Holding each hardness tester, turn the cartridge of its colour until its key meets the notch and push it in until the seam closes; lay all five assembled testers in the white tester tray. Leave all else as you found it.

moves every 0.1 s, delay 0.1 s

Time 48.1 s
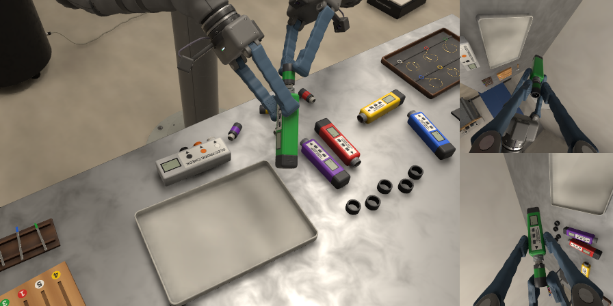C551 R520637380559558444473580554034e414622460 L523628395470537412555431452020e574654511

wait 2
L500503496500497503500
L500504495500495506500
L500504494500494508500
L501504495501494508500
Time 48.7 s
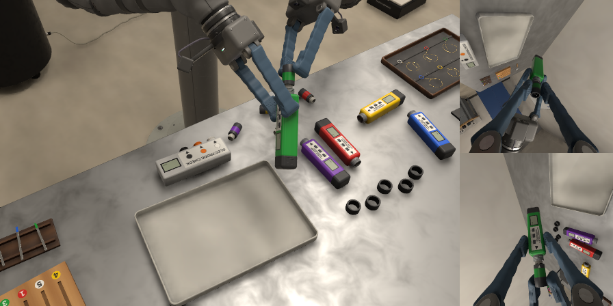C551 R520637380559558444472580554034e414622460 L523628395470536412558433453020e573656512

L501504496501493508500
L501503496501493508500
hold
hold
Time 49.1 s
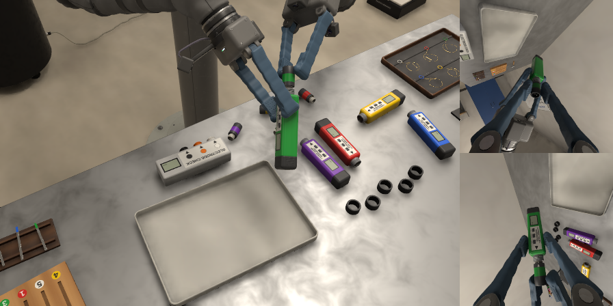C551 R520637380558559444472579554034e415622460 L523629395473533410568440458020e568659513

hold
hold
L501505492500500499500
L501507489500501497500e497499496
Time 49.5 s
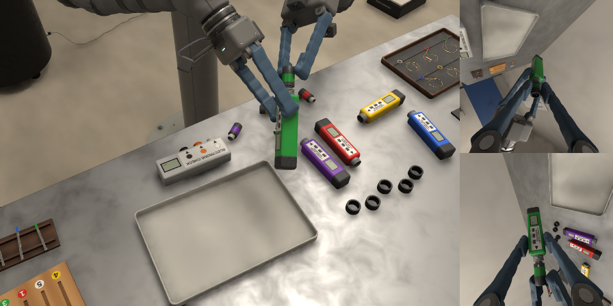C551 R520637379558559444472579554034e415622460 L523629395473533410568441458020e568659513

L501509486
L502510485
L501509488
L502507492
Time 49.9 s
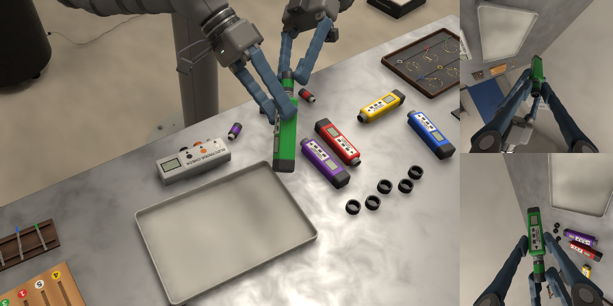C551 R519638378557559443473579555034e415622460 L523630392472533410567439457020e568659512

L502501500
L502496507
L502494509501499499500
L500495508
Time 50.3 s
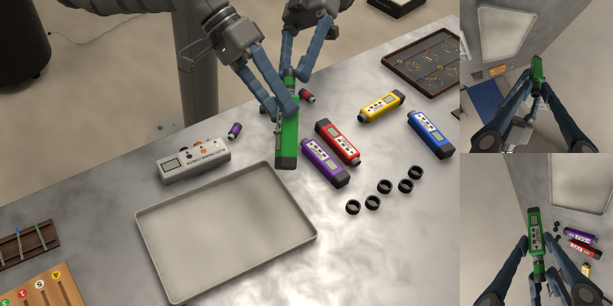C551 R520636380559558444473580554034e415622460 L523629394474534410567439458020e568659512

L500497505
hold
hold
L499499502
hold
L500500500500500500500
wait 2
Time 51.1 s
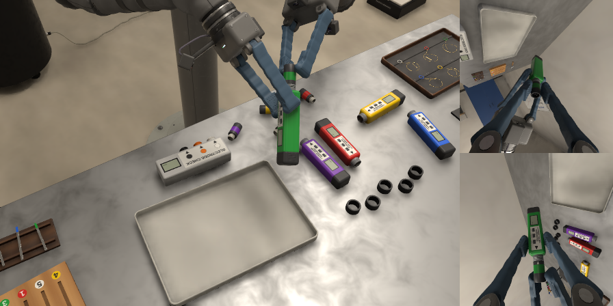C551 R521636381560558445472580554034e414622460 L523628395474534410567439458020e569659512

hold
hold
L500500500
hold
hold
hold
L500500501500500500524
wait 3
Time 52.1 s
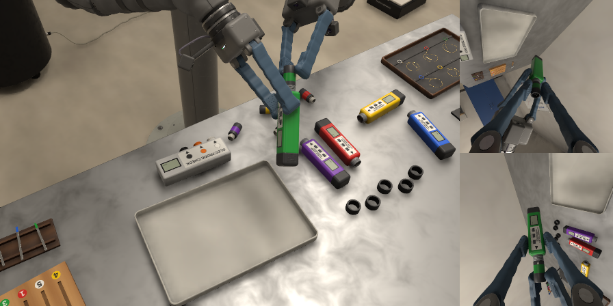C551 R521636381560558444472580554034e414622460 L523628395474534410567439458020e569659512

hold
hold
L501500501
R499501500 L507501510500501499500
R496502498499498502500 L514504520501502496500
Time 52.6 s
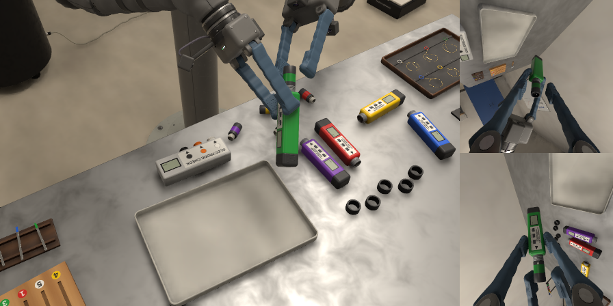C551 R520636381559558444472580554034e414622460 L524628395474534410567439457044e570659513

R489508494495495506500 L521511524502504489500
R480514489492492511500 L525519520503507480500
R470522483488488517500 L526529511505510469500
R463526479485485522500 L526534504506512461500e531474501
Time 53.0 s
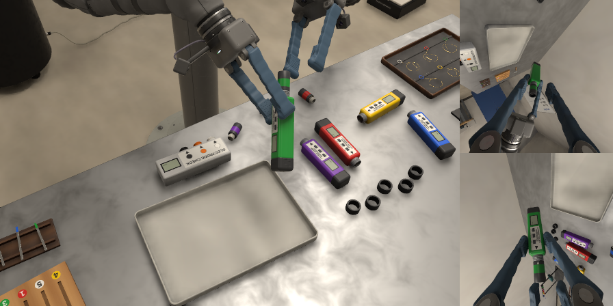C551 R516640378558560444462580546034e410622460 L531633403475540412553430453044e581655520

R458529476483483525500 L526538500507514456500e524474494
R456530476483482525500 L527539498508514455500e518476492
R456531476483482525500 L528539498508514454500e514479491
R455531475483482526500 L528539498508514454500e509483490
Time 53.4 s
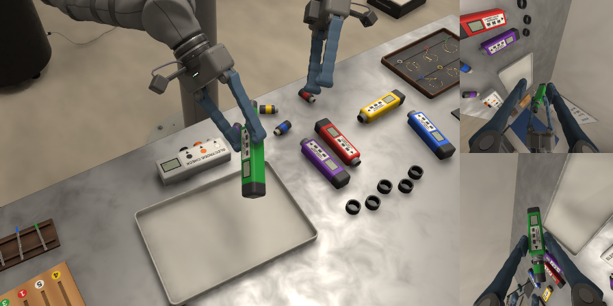C551 R501650370551564443432571519034e403620459 L540646403487558419502419442044e589646518

R456531475483482526500 L527538498508514454500e505488491
R456530475482482526500 L527537498508514454500
R456530476482482526500 L527537497508514454500
R456530475482482525500 L527537497507514455500
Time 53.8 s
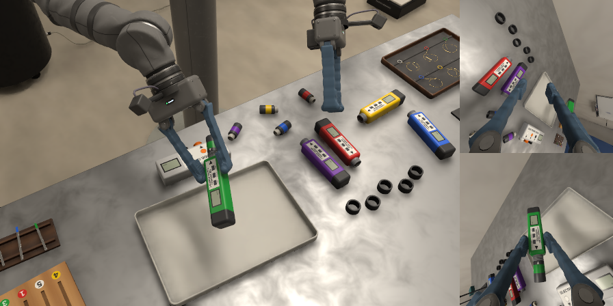C551 R485661361543567440412546488034e398620460 L550660402510566426449439439044e590642515

R457530476483483525500 L527536497507514456500
R458529477483483524500 L525534498507514457500
R465524481486486520500 L521528498506511464500
R473518485489489516500 L516521499504509472500
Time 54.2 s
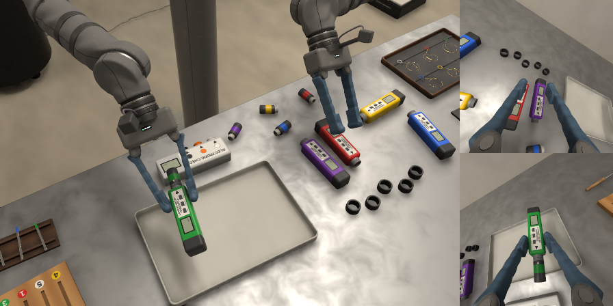C551 R470672353537566434408514462034e394621461 L559673401532561427417482448044e590641513

R484510491493494510500 L509512499502505484500
L504506500
R498501499499499501500 L501501500500500498500
hold
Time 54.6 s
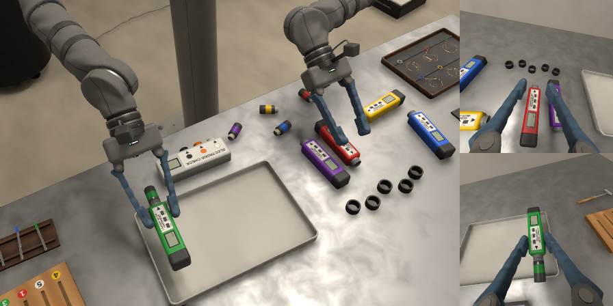C551 R465675349534564432411500455034e394621461 L563677401539556427412500453044e590642513

hold
hold
R502512498 L501511498500500500505
R503525496 L502521495
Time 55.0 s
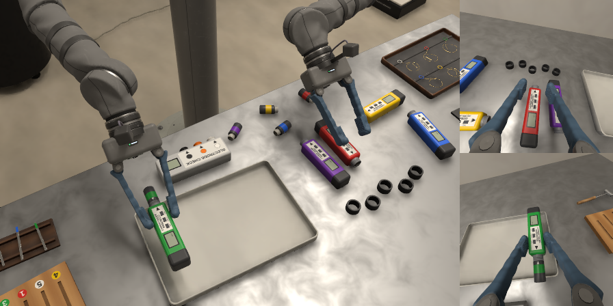C551 R465675349535564432411500455034e394622461 L563677401540556427412500452044e589642513

R503533494 L503529494
R503531494 L503529494
R502524495500500500500 L502523495
R502516497 L502516497
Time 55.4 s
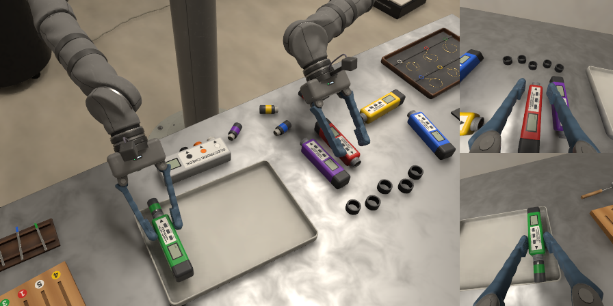C551 R466686348535564432411501454034e402626462 L564687399540556427412500452049e587644513

R501507498
L500503500
hold
R500500500
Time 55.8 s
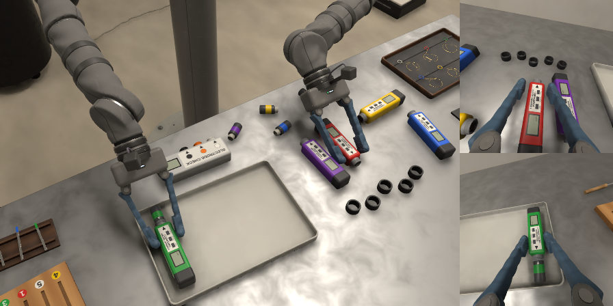C551 R466689347535565432411500454034e404626462 L564690398540556427412500452049e587645513

hold
R500500500500500500510 L500500500500500500460
R500500500500500500508 L500500500500500500460
L500500500500500500460
L500500500500500500460
L500500500500500500466
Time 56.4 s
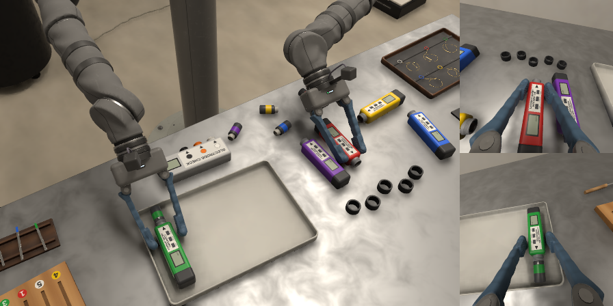C551 R466689347535565432411500454044e404626462 L564690398540556427412500452034e587645513

hold
hold
hold
R499488502 L500487500
R498476506 L500475500
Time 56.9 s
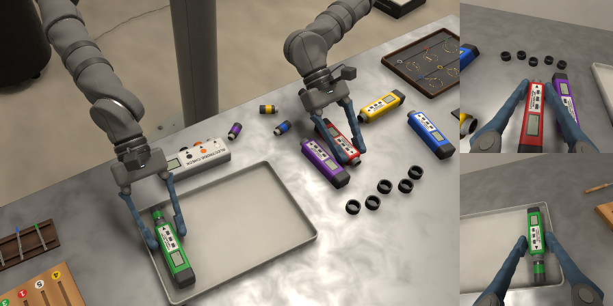C551 R466689347535565432411500454042e404626462 L564690398540556427412500452033e587645513

R501467513500499500500 L501465500
R507468522 L503464500501501501500
R519476534501498501500 L506469500501503501500
R530486544501498501500 L508476500502504501500
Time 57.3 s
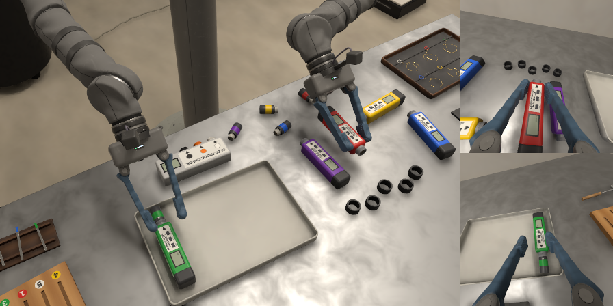C551 R469677354535565432411500454042e393623462 L565677398538556427411500454033e590640513

R539495553502497501500 L510483501502505500500
R543501557502497501500 L510487501502505500500
R546502559502497501500 L511489501501505500500
R547503560502497501500 L511489501501505501500
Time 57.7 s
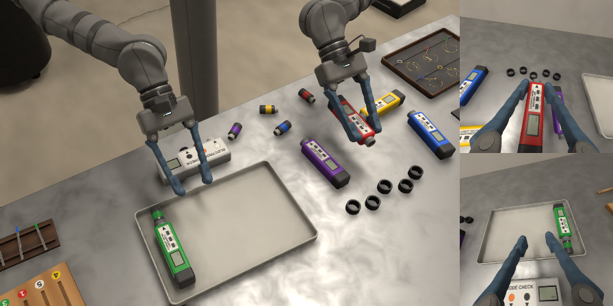C551 R483676373537566435413500451042e391627464 L568672398534558426409501459033e595636515

R547503560502497500500 L511489501502505501500
R546502560502496501500 L511488501502505501500
R546502560502496501500 L511489501502505501500
R546502559502497501500 L512489501502505501500
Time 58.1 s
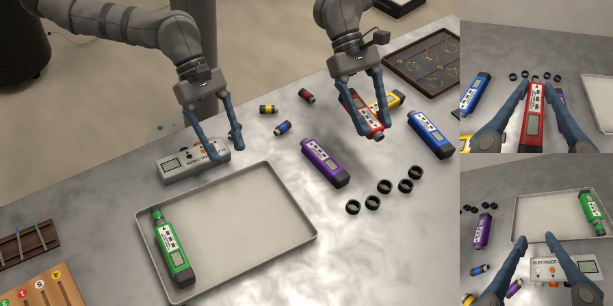C551 R499677395539568438415500447042e396632465 L573668399529560425406500465033e600631517

R546503560502497501500 L511488501502506501500
R546502559502497501500 L511488501502506501500
R546501559501497501500 L511489502502506501500
R546502560502497501500 L511489502502505501500
